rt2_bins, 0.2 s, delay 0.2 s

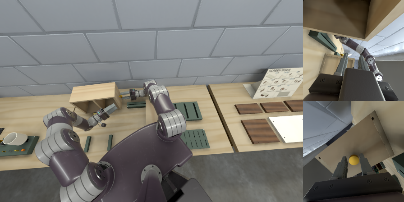R 564 -102 895, 44 90 0, -37 18 -91, 38. L 453 1 972, 13 -99 0, 1 1 100, 34. Base. Head -34 60. Camera -1 -38 1680, 41 -28 -87, -57 -82 0

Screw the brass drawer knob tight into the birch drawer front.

0 127 128 128 90 56 135 151 128 128 128 128 128 128 163 128 128 128 128 128
